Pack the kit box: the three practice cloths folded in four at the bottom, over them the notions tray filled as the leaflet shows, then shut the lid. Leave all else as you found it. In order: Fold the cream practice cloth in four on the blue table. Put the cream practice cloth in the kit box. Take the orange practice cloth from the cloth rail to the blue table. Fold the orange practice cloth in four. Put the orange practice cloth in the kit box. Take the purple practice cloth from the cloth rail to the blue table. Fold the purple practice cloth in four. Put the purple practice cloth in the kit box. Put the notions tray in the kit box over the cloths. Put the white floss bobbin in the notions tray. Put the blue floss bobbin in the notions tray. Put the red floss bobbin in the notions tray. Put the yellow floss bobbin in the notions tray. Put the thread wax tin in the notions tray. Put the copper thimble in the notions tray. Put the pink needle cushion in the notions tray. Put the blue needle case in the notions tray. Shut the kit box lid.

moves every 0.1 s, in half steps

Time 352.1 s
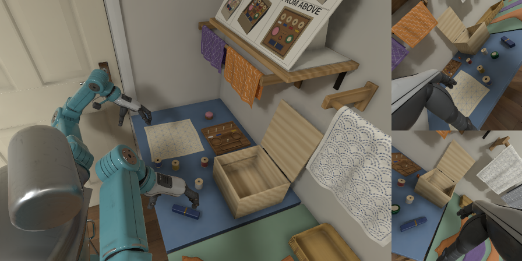C542 R487644336500600500599500512096t515488623i521606624m504606625e476602261 L439658439500600500401500488096t515512623i521394624m504394625e364660444

hold
R500496500 L500496500
R498486500e500494500 L498488500e509498504
R496474499e498486500 L498476498e512492508
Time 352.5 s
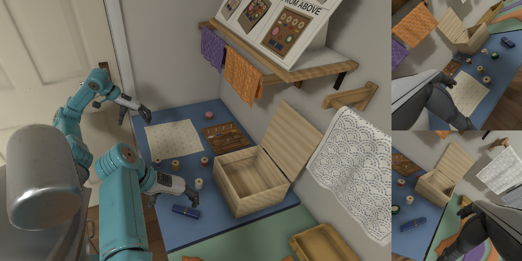C542 R487642336500600500599500512096t515488623i521606624m504606625e476602261 L439656439500600500401500488096t515512623i521394624m504394625e365659444

R496464499500500498500e492476500 L496464499500500498500e510478510
R498456498e490472500 L498456500e515472511
R500448500e486464501 L500448500e517464515
R498448500e485460499 L500448500e513458512
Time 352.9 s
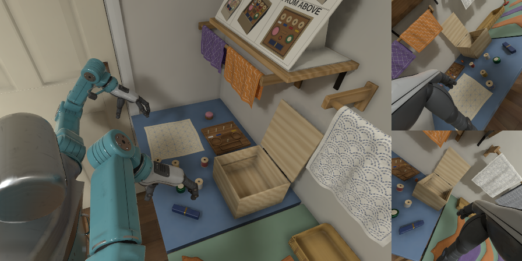C542 R486631336501600500599499512096t515488623i521606624m504606625e474595261 L438646439501600500401501488096t515512623i521394624m504394625e368654447

R498452500e485460499 L498452498e506456507
R500456500e485460497 L500456500e501456504
R500454500e485458497 L500454500e501454504
R500454500e485458497 L500454500e501454504
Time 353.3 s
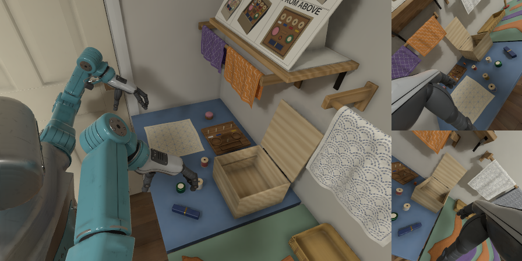C542 R486621336501600500599499512096t515488623i521606624m504606625e470587261 L438636439501600500401501488096t515512623i521394624m504394625e369644448

R500454500e485458497 L500454500e499454504
R500456502e485460497 L500456500e498454502
R500456500e485460499 L500456500e498456502
R502458500e485460499 L502456500e498456502
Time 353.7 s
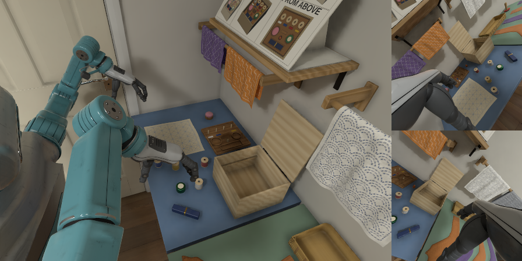C542 R486612336501600500599499512096t515488623i521606624m504606625e467578261 L438627439501600500401501488096t515512623i521394624m504394625e369634449

R502458500e487460499 L502456500e498456502
R500456500e487460499 L500456500e500456502
R500454502e485458499 L500452502e500454502
R502456502e487460499 L500456500e500454502
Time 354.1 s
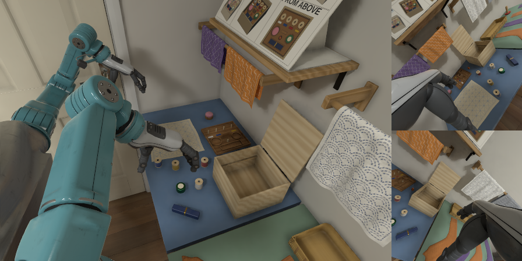C542 R486603336501600500599499512096t515488623i521606624m504606625e464569261 L438617439501600500401501488096t515512623i521394624m504394625e369624450

R502460500e489462498 L502460500e500456502
R502460500e489462498 L502460500e500458502
R502464500e489464498 L502464500e502462500
R502474502e494470499 L502472500e500468498
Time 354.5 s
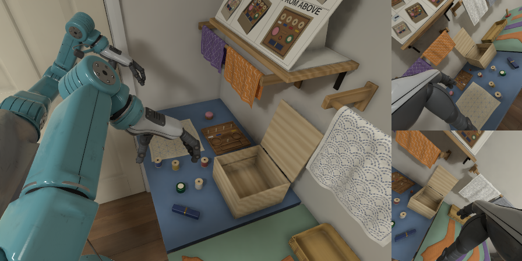C542 R487595336501600500599499512096t515488623i521606624m504606625e462561261 L439609439501600500401501488096t515512623i521394624m504394625e369616450

R502486502500500502500e498482498 L502484502500500502500e504482499
R502496500 Le508498500
hold
hold
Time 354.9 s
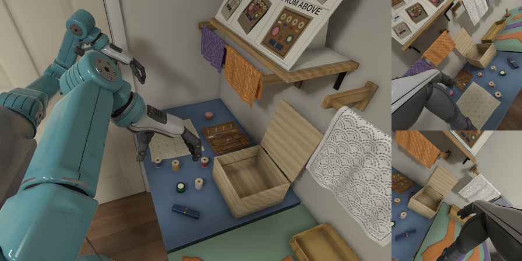C542 R487594336499600500599501512096t515488623i521606624m504606625e462560261 L439608439500600500401500488096t515512623i521394624m504394625e370614450

hold
hold
hold
L502502502
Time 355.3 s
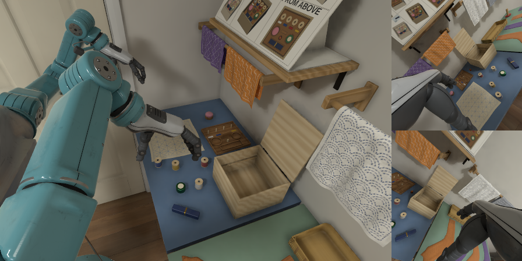C542 R487594336500600500599500512096t515488623i521606624m504606625e462559261 L439608439500600500401500488096t515512623i521394624m504394625e370614450

L503514503500498500500
L506532509500496502500
L509554514499492504500e496538489
L514576516499492504500e498554482
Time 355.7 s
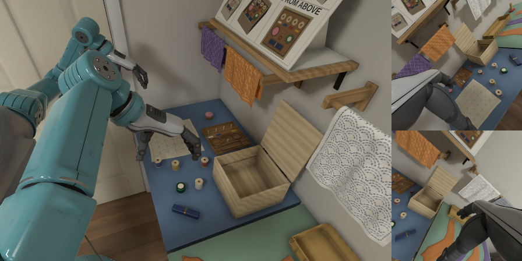C542 R487594336500600500599500512096t515488623i521606624m504606625e462559261 L440617441498600499401498484096t515512623i521394624m504394625e369618448

L517594511499492504500e497570474
L521612502499492506500e497576468
L524624487499494506500e501584459
L528630469499498506500e505592448
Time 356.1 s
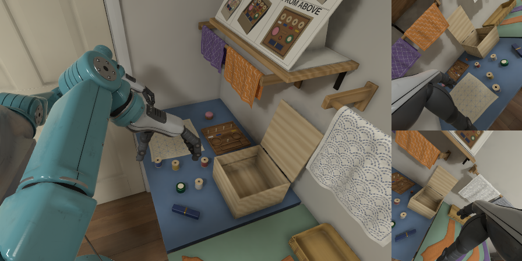C542 R487594336500600500599500512096t515488623i521606624m504606625e462559261 L445641440493600498402493479096t515512623i521394624m504394625e368634442

L534630448501504504500e511594438
L537624425500508500500e515592427
L543612403501512496500e517590419
L547592386501516494500e524582411
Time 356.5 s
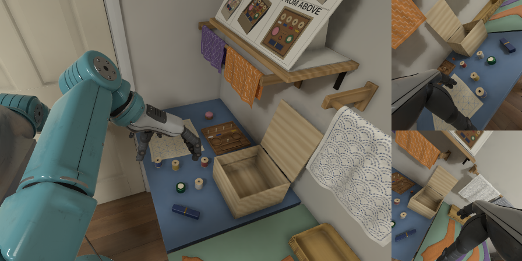C542 R487594336500600500599500512096t515488623i521606624m504606625e462559261 L453666423493600499401493486096t515512623i521394624m504394625e371653427

L549570373502518489500e527572408
L549546367501518485500e527560408
L545524368500518482500e528550410
L541504375500518480500e527540416
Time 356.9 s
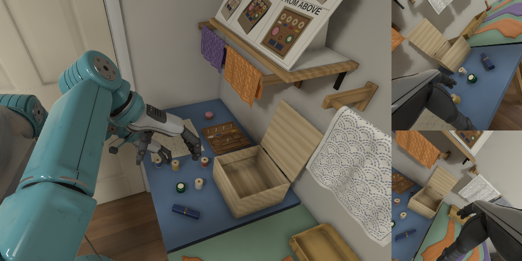C542 R487594336500600500599500512096t515488623i521606624m504606625e462559261 L463675396504600500400504499096t515512623i521394624m504394625e378666408

L535492386500516480500e525530425
L529484406498512482500e521520436
L521482426499510486500e516512450
L513484448500508490500e511508465
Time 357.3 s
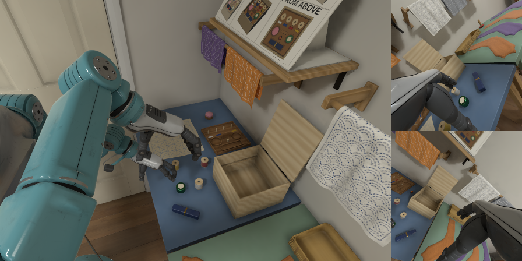C542 R487594336500600500599500512096t515488623i521606624m504606625e462559261 L469671377515599499401515508096t515512623i521394624m504394625e382671394

L508490470499504494500
hold
hold
hold
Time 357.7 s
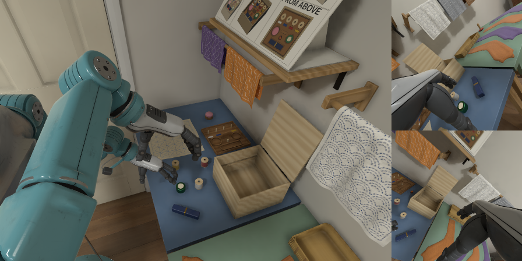C542 R487594336500600500599500512096t515488623i521606624m504606625e462559261 L470671375517599498402517508096t515512623i521394624m504394625e383672392

hold
R495518497500502498500
R489540494t500507502i500496501m500498500
R481562490500504498500t500502501i500498501
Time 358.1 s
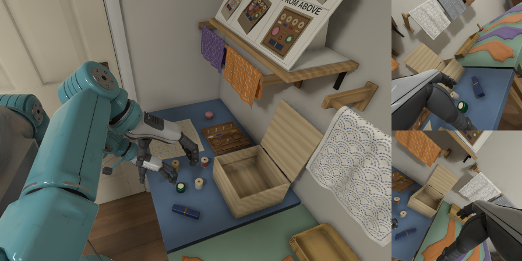C542 R485599335501600500599499511096t515491624i521603625m504605625e462560260 L470671375517599498402517508096t515512623i521394624m504394625e383672392

R477576489502504498500t500504501i500495501m500495500
R475582487502506498500t500505500i500494500m500495500 L500498500
R475582487500506498500m500495500
R475584487500506498500i500496500m500495500
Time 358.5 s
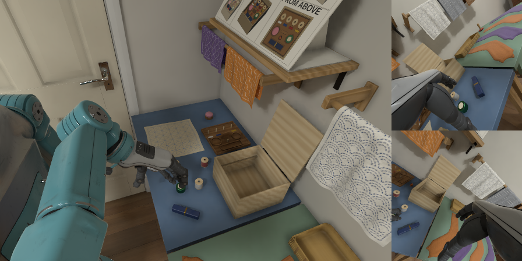C542 R480616333503600500600497507087t515495624i521597625m504599625e465566258 L470670375517599498402517508096t515512623i521394624m504394625e384672392

R475584487500504498500t500504500i500495500m500495500
R474584485500504498500t500507499i500495500m500495500
R475582487500506498500t500507499i500495500m500493500
R475582487500506498500t500503500i500495500m500495500
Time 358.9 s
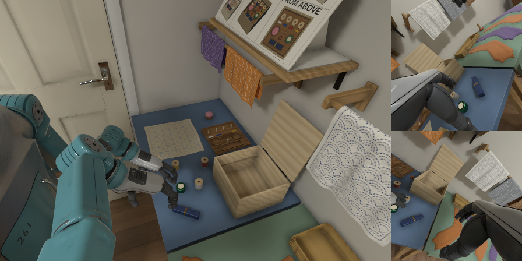C542 R475634330505600500600495503072t515504625i521590625m504592625e468574260 L470670375517599498402517508096t515512623i521394624m504394625e384672392

R475582487500506498500t500504500i500495500m500493500
R475584487500506498500t500504500i500495500
R475584487500504498500t500506500i500495500m500493500
R475584487500504498500t500504500i500495500
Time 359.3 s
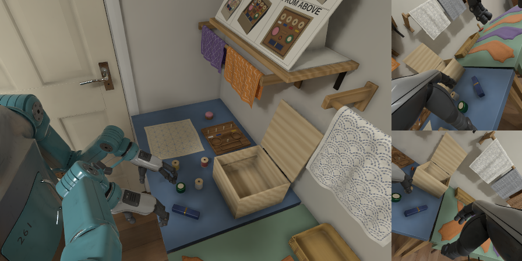C542 R470652327506600500600494500061t515509625i521584625m504585625e470583264 L470670375517599498402517508096t515512623i521394624m504394625e384672392

R474582485501506496500t500506500i500495500m500495500
R475582487501506496500t500504500i500495500m500495500
R475580487500504498500t500506500i500495500m500495500
R481564490500504498500t500504500i500495500m500495500
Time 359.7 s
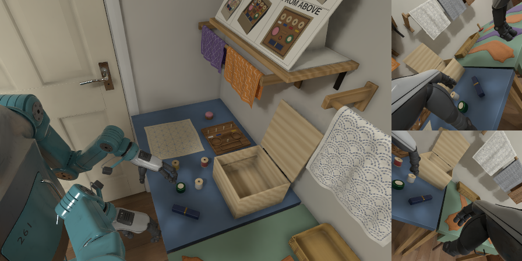C542 R464669324508600500600492496049t515514625i521578625m504578625e471594269 L470670375517599498402517508096t515512623i521394624m504394625e384672392

R486544493t500504500i500496500m500495500
R493524495t500504500
Rt500508499i500494499m500497499
Rt501517497i500488498m500494499
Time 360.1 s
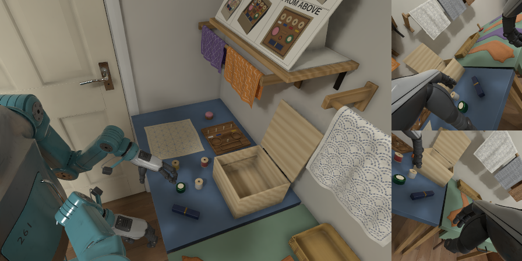C542 R463673324509600500599491495036t515522624i521571625m504574625e471598270 L470670375517599498402517508096t515512623i521394624m504394625e384672392

Rt499500500i500501500m499500500
Rt500495501m500502501
B501503503
B505510510
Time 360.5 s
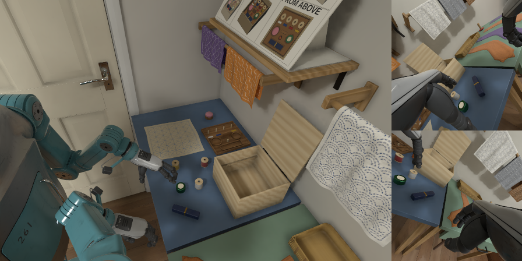C542 R463673325509600500599491496039t515520625i521574625m504574625e471598271 L470670376517599499402517508096t515512623i521394624m504394625e383672392

B511520521
Rt500499500 B517532532
B521542542
B524549549
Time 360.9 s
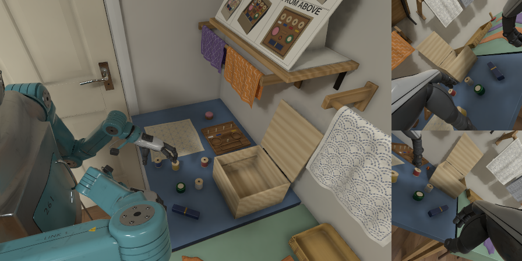C542 R467673350509600501599491506040t515520625i521574625m504574626e479598294 L468670402517599500401517497096t515512623i521394624m504394625e381672407

B527553554
B528556557
B528558558
B527556556
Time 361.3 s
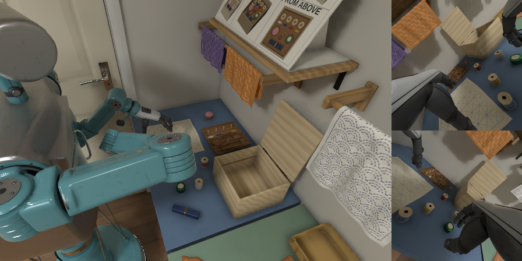C542 R468673393509600502597491523040t515519625i521574625m504574626e490598338 L460670444517599503403517480096t515512623i521394624m504394625e373672433

B525552553
B522546547
B519538539
B515528529
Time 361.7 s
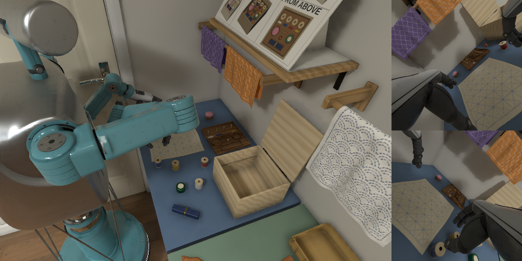C542 R463673426509600503593491536040t515519625i521574625m504574626e492598377 L448670475516599505407517468096t515512623i521394624m504394625e363672454

L501500496502500500500 B509517518
B503507507
L499498496
hold
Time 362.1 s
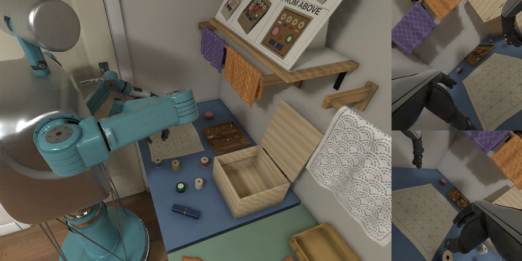C542 R461673430508600503592491538040t515519625i521574625m504574626e491598386 L446670479516598506408517466096t515512623i521394624m504394625e360672458

hold
hold
hold
hold
R500506500 L500506500t500498501i500502501m500502500
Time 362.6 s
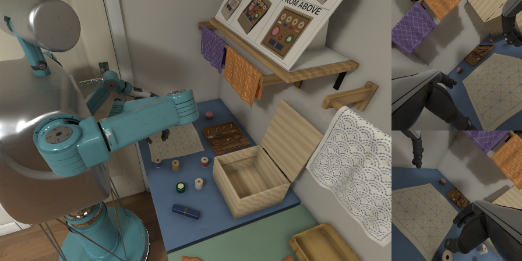C542 R462673430508600504592491538040t515519625i521574625m504574626e491598386 L446670479516598506408517466096t515512623i521394624m504394625e360672458

R500512500 L500512500498500502500t500494502i500504501
R500518500498502502500 L500520500499502504500t500499500i500502500m500502500
R500520500 L500524500499502504500t500495500i500505500m500505500
R498522498498504502500 L498526500499502504500t500495500i500505500m500505500
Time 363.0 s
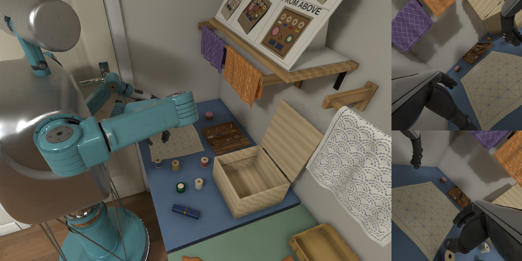C542 R462676430507600503593492537040t515519625i521574625m504574626e491600386 L446674479514599505407515466096t515509624i521399625m504397625e359672458

R498524498 L498526500497502505500i500507501m500505500
R500524500501502504500 L500526500497502505500i500505500m500505500
R500524500501502504500 L500526500499500504500t500496500i500505500m500505500
R500524498498504502500 L500526500499500506500t500493499i500504500m500505500
